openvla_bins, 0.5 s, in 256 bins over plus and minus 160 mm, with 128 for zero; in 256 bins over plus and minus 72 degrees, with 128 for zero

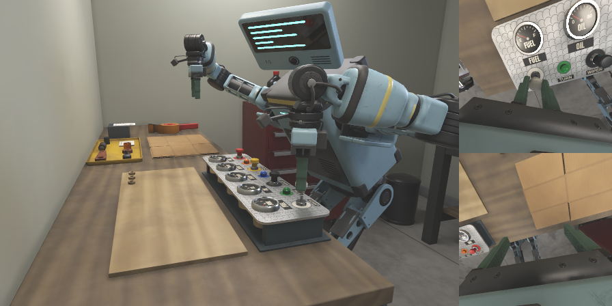R -142 -244 1325, 0 97 24, -22 -23 95, 110. L 153 63 673, 0 97 24, 23 -23 95, 24. Base. Camera 1152, 0 -97 -24

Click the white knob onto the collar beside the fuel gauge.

128 128 128 128 128 128 255 130 134 130 128 128 128 0 128 128 128
